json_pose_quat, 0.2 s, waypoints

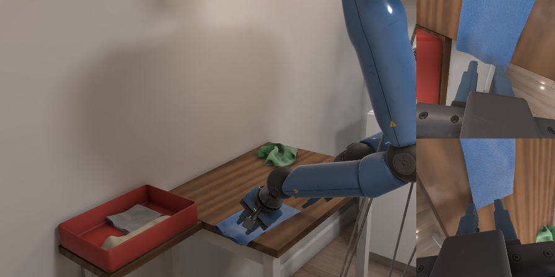R 331 -31 54, 69 11 -72, 72 -1 69, 26. L 366 187 54, 62 -14 -77, -78 -6 -62, 25. Base. Camera -375 1067 702, 66 -67 -33, -72 -69 -5
{"right": {"position": [0.331, -0.031, 0.054], "rotation": [0.223, 0.645, 0.665, 0.301], "gripper": 0.026}, "left": {"position": [0.366, 0.187, 0.054], "rotation": [0.181, -0.671, 0.660, -0.286], "gripper": 0.025}, "base": [0.000, 0.000, 0.000]}

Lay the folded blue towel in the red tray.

{"right": {"position": [0.330, -0.039, 0.066], "rotation": [0.209, 0.644, 0.672, 0.300], "gripper": 0.030}, "left": {"position": [0.376, 0.192, 0.072], "rotation": [0.121, -0.708, 0.643, -0.266]}}
